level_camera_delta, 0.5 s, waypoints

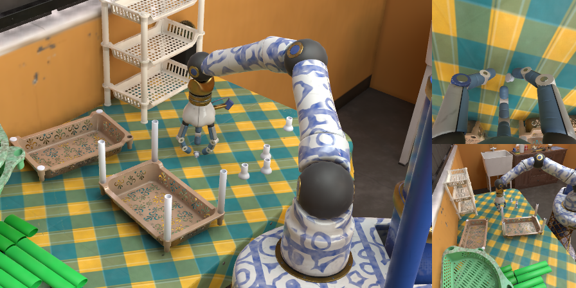R 9 1093 1635, -1 100 5, -3 5 -100, 35, tips 0 -26 147, 22 13 147, -22 13 147. Camera 1119, 3 55 83, 100 -6 0

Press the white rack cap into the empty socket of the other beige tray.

R500510500500500500501t500499500i500501500m500501500
